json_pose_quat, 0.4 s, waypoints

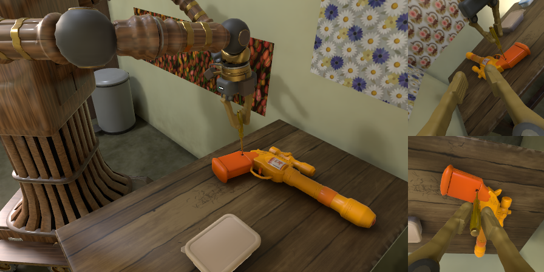R 618 -134 151, 13 -2 -99, 80 59 9, 12. L 616 58 204, 35 -90 -24, -88 -23 -41, 28. Camera 570 -762 521, -6 83 -55, 100 6 -1
{"right": {"position": [0.618, -0.134, 0.151], "rotation": [0.063, 0.452, 0.890, 0.021], "gripper": 0.012}, "left": {"position": [0.616, 0.058, 0.204], "rotation": [0.230, 0.540, -0.575, 0.570], "gripper": 0.028}}

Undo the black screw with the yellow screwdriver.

{"right": {"position": [0.616, -0.135, 0.165], "rotation": [0.064, 0.454, 0.889, 0.021], "gripper": 0.000}}
